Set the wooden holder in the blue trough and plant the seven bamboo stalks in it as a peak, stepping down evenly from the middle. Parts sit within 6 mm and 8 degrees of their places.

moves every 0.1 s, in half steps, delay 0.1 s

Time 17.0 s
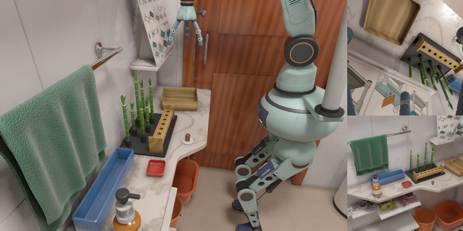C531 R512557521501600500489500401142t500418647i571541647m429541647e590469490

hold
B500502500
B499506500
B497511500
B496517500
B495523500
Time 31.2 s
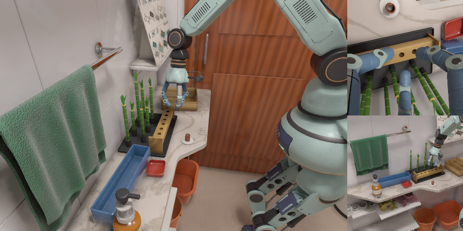C531 R501605452495597475430479432036t500474646i522513646m477513646e568487448

R500512590490464526500
R494518590494464528500
R486524592496462532500
R480530590500462536500
R476534586502466536500
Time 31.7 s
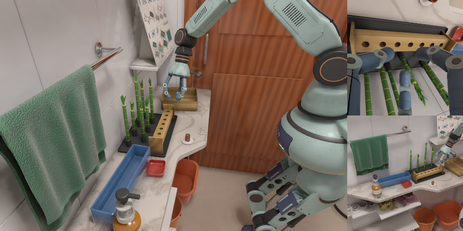C531 R500609476482591463464459416036t500474646i522513646m477513646e567494464

R476532572504470532500
R480526554504476526500
R486516534504486518500
R492508520502492510500
R496502506502498504500
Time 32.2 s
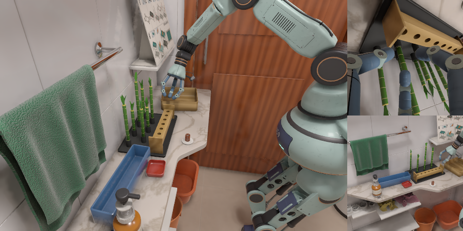C531 R494616493469585458497455411036t500474646i522513646m477513646e565506476

hold
R500500498
hold
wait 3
R500502500
hold
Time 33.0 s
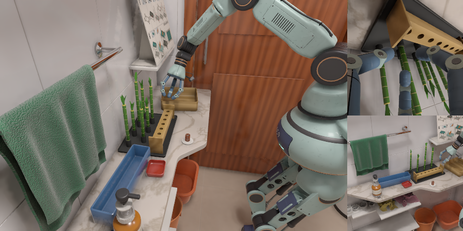C531 R494616493468585458498456410036t500474646i522513646m477513646e565506477

hold
hold
R500514496500498500500
R500530494
R500542492498498502500
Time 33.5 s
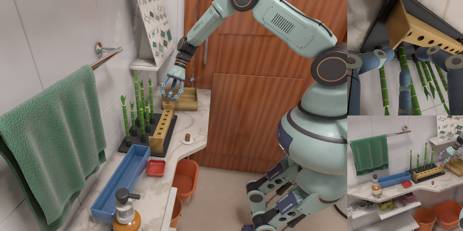C531 R494620493468585458499456410036t500474646i522513646m477513646e564508477

R500546494
R500542496
R500536498
R500526500
R500518502
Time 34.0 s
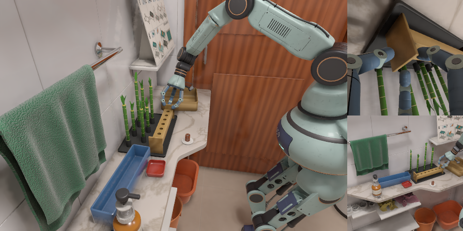C531 R494629492468584457500455411036t500474646i522513646m477513646e561514479

hold
R500502500
hold
hold
Rt500509502i496498500m504498500
Rt500513499
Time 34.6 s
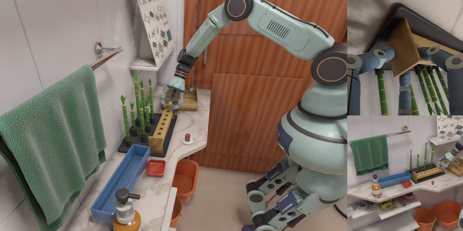C531 R494631492467584457500455411035t500474646i522513646m477513646e561515479

Rt500515497
Rt500518493
Rt500517493
Rt500515494m501499500
Rt500514495i499496499m502496500
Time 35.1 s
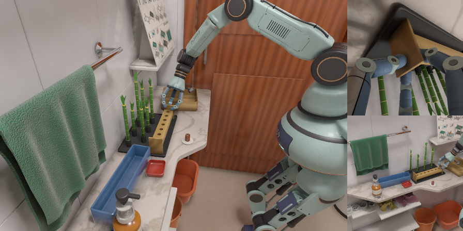C531 R494631492467584457500455411018t500495643i519514647m481513647e561515479

Rt500513496i499492499m503493500
Rt500514494i498487498m503489499
Rt500517490i497484497m504485497
Rt500520486i495483495m505483494
hold
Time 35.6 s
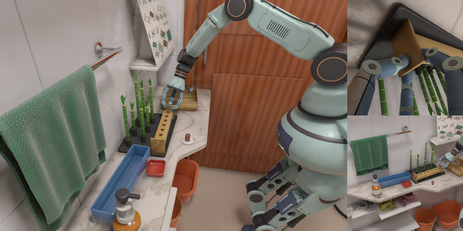C531 R493631492467584458500455411017t500497645i519514648m481515649e561515479

hold
Ri499496498m500494498
R500496500i498493497m500491497
R500482500498498500500i498489496m499487496
R502464500496498500500i497484495m502485495
R502450500494498500500i494483495m505483495
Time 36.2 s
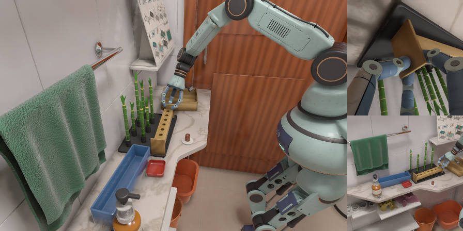C531 R493629492468584457501455411018t500500643i519516647m481517647e561514479

R506442498494498502500i492482494m508482494
R514438490494500502500
R524440478
R536446464496502500500
R540454450496502498500
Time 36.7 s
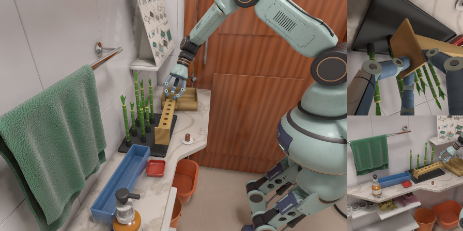C531 R497613488467583454501452412017t500500643i519515647m482518647e566504476

R528464428496504498500
R508474408496506500500
R490484398496506500500
R478492398494506498500
R472496402494506498500
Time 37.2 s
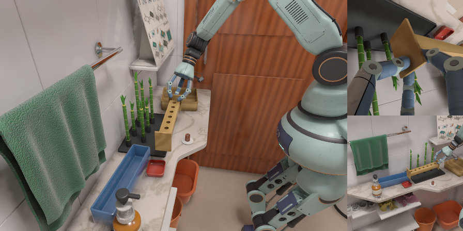C531 R501606466465582455496451413017t500500643i519515647m482518647e571490463

R468498400496506500500
R464498402496506500500
R458500404494506500500
R448502408
R442504416496504500500
